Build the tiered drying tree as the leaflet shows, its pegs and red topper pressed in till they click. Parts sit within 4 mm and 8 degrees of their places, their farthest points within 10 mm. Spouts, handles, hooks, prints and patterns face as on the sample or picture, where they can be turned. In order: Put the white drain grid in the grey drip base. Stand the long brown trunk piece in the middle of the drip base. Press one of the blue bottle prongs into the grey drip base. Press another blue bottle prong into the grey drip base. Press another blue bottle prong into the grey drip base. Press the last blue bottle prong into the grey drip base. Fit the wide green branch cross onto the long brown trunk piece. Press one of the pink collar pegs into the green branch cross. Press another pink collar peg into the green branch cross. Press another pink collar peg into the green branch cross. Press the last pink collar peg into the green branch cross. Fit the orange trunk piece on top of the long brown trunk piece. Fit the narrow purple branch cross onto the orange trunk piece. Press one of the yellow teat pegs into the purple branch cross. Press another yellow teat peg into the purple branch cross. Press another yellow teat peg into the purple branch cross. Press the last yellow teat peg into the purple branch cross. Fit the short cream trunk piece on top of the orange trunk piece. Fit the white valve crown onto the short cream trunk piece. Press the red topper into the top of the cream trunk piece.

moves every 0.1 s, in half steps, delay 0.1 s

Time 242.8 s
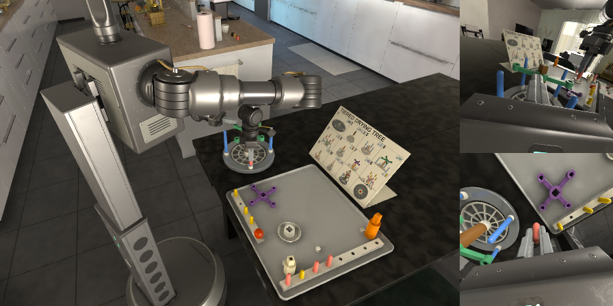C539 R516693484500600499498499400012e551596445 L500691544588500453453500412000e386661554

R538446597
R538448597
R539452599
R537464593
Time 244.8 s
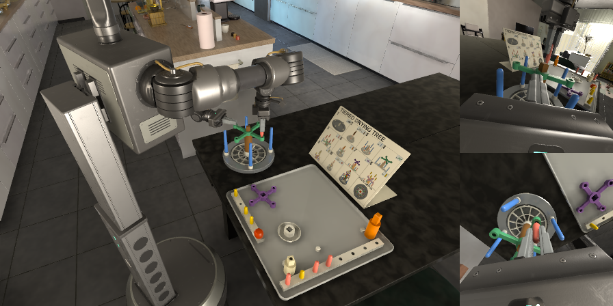C539 R529686518499600499498499400012e542591465 L500692544588500453453500412000e387661554

R498520501 L499510498502500504500
R498526501 L500512500502500506500
R498528501 L500516500503500507500
R498532501 L500522500504500509500
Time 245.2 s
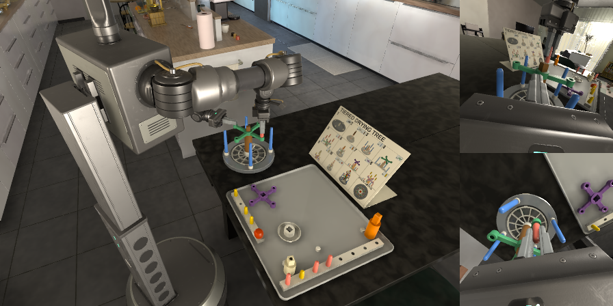C539 R529688517500600500498500400012e541593465 L500692544588501453453501412000e387661554

R498536501 L498526501503500512500
R498542501 L498532501503500512500
L499532503503500512500
L499532503502500510500
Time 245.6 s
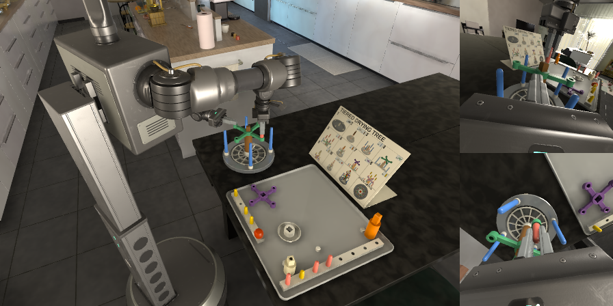C539 R529689517501600501498501400012e541594465 L500692544588504453453502412000e387661554

R499530503 L499526503499500507500
R499518503 L499518503496500502500
R499510503 L501510502496500500500
R498504501499498503500 L501506502497502499500
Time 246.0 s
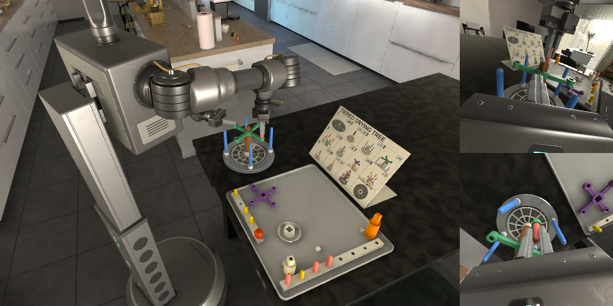C539 R529689517501600500498500400012e541593465 L500692544589502454454501411000e387661554

R498504501 L500504500
hold
hold
hold
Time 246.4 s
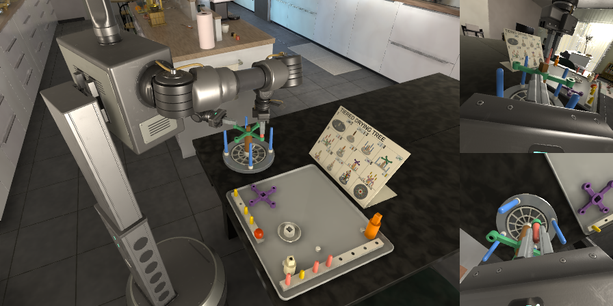C539 R529689517500600500499500400012e541593465 L500692544588500453453501412000e387662554

R498502501e499494503 L500498500498500501500
R498500501501500502526 L500492500
L500490500
hold
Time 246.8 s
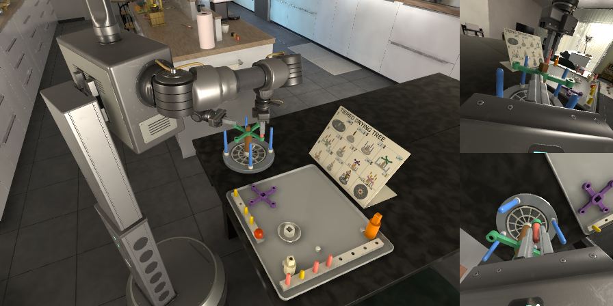C539 R529689518500600500499500400012e541592465 L501691544588500453453500412000e386661553

hold
hold
hold
L500502500
